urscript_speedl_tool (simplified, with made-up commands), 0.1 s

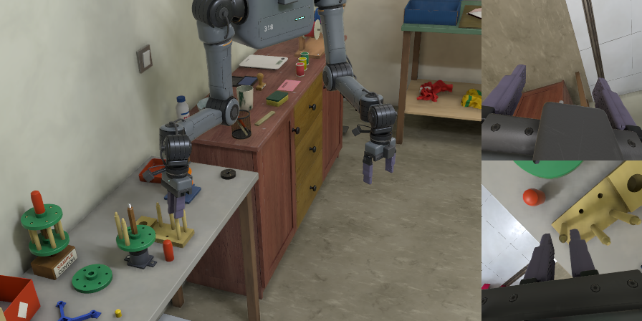R -262 970 1428, -14 99 -11, -60 0 80, 24. L 381 995 1613, 0 100 0, -80 0 -60, 94. Base. Camera 1092, -3 49 87, 100 7 0

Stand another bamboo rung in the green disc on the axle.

right: speedl(in_tool([-0.020, 0.011, 0.103, 0.00, 0.00, 0.00]), a=5)
right: rq_move(190)
left: speedl(in_tool([0.000, 0.000, 0.000, 0.00, 0.00, 0.00]), a=5)
left: rq_move(0)
set_base([0.000, 0.000, 0.00])
